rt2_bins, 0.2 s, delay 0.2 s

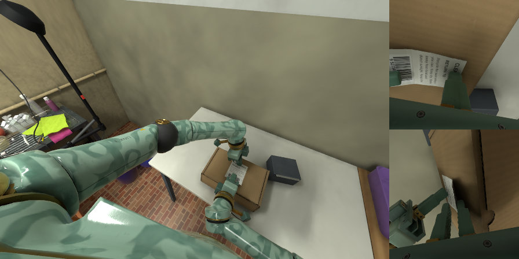R 392 -48 115, 90 -17 -41, -40 7 -91, 12. L 480 -65 107, -8 -33 -94, 98 -21 -1, 0. Base. Camera 100 27 701, 64 23 -74, 33 -94 0

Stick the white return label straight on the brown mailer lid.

0 113 124 136 128 128 133 224 128 128 128 128 128 128 255 128 128 128
